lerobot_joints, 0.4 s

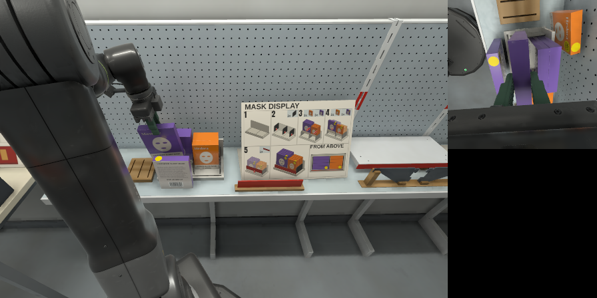R joints 14 20 87 -8 69 -66, 477 -198 239, 4 -14 -99, 81 -57 12, 24. Torso joints 385. Base. Head -36 42. Camera -102 -50 653, 60 -43 -67, -59 -81 0
{"j1.pos": 13.8, "j2.pos": 20.3, "j3.pos": 86.8, "j4.pos": -7.7, "j5.pos": 68.7, "j6.pos": -66.1, "grip.pos": 22, "t1.pos": 385.3, "forward.pos": 0.0, "left.pos": 0.0, "turn_left.pos": 0.0, "pan.pos": -36.0, "tilt.pos": 42.3}

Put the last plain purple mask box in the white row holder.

{"j1.pos": 17.0, "j2.pos": 19.9, "j3.pos": 87.4, "j4.pos": -8.0, "j5.pos": 68.1, "j6.pos": -69.4, "grip.pos": 0, "t1.pos": 385.3, "forward.pos": 0.0, "left.pos": -0.2, "turn_left.pos": 0.0, "pan.pos": -36.0, "tilt.pos": 42.3}
